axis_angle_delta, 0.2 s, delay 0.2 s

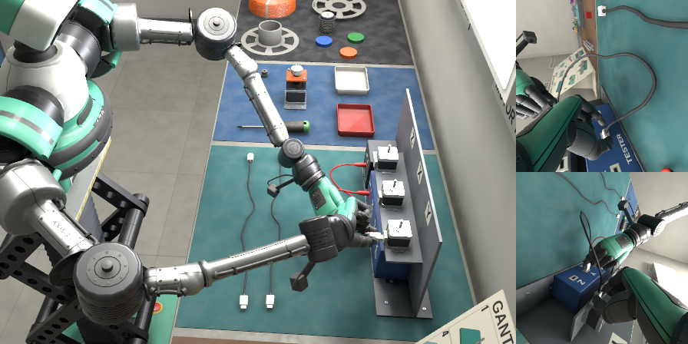R 672 -152 1015, 84 20 -51, -35 91 -22, 0, tips 25 48 120, 14 68 127, 7 46 63, -10 43 56, -22 41 51. L 653 -53 916, 82 1 -57, -1 100 0, 12, tips 17 -28 124, 15 -66 126, 7 -44 68, -10 -41 60, -21 -40 55. Base. Camera 499 -865 1840, -6 73 -68, 100 7 0

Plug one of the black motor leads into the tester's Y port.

right position: -0.1 0.0 0.0; thumb: 0.0 -0.1 0.0; index: 0.0 0.2 0.0; middle: 0.0 0.0 0.1; ring: 0.0 0.0 0.0; little: 0.0 0.0 0.0
left position: -0.1 0.1 -0.2; rotation: -0.75 0.66 -0.01 0.7; gripper: 1.2; thumb: -0.1 0.0 0.0; index: -0.1 0.0 0.0; middle: 0.0 0.0 0.3; ring: 0.0 0.1 0.5; little: 0.0 0.0 0.4
base: 0.0 0.0 0.0
